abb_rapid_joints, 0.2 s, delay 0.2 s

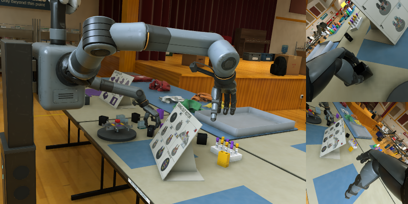R joints 58 124 -64 94 143 -63 -52, 441 -558 1182, -1 0 -100, 84 54 -1, 96, tips 17 -13 122, 29 106 123, 6 107 125, -18 107 121. L joints 43 46 -49 71 78 -45 -24, 678 238 861, 0 0 -100, -73 69 0, 33, tips 17 -21 123, 26 -71 124, 6 -71 125, -13 -40 66. Torso joints 731. Base. Camera -249 -1249 1425, 51 83 -23, 86 -51 8
T_ROB_R: MoveAbsJ [58.0,123.7,-64.1,94.5,143.4,-62.8,-51.8], vmax, fine, tool0;
T_ROB_R: g_MoveTo 96.0;
T_ROB_R: Set_thumb [16.9,-12.7,121.9];
T_ROB_R: Set_index [29.1,106.0,123.5];
T_ROB_R: Set_middle [5.6,107.0,124.6];
T_ROB_R: Set_ring [-18.0,106.8,121.1];
T_ROB_L: MoveAbsJ [42.9,45.9,-48.7,70.7,77.7,-45.4,-24.1], vmax, fine, tool0;
T_ROB_L: g_MoveTo 33.1;
T_ROB_L: Set_thumb [16.5,-21.4,123.5];
T_ROB_L: Set_index [25.7,-70.8,124.4];
T_ROB_L: Set_middle [5.6,-71.2,124.7];
T_ROB_L: Set_ring [-13.1,-40.1,66.3];
Set_torso [730.9];
Set_base [0.0,0.0,0.0];

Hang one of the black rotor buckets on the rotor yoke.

T_ROB_R: Set_thumb [16.8,-12.7,121.9];
T_ROB_L: g_MoveTo 15.2;
T_ROB_L: Set_thumb [20.4,-56.2,110.8];
T_ROB_L: Set_index [24.6,-55.5,120.0];
T_ROB_L: Set_middle [5.6,-56.1,118.1];
T_ROB_L: Set_ring [-13.1,-40.1,63.3];
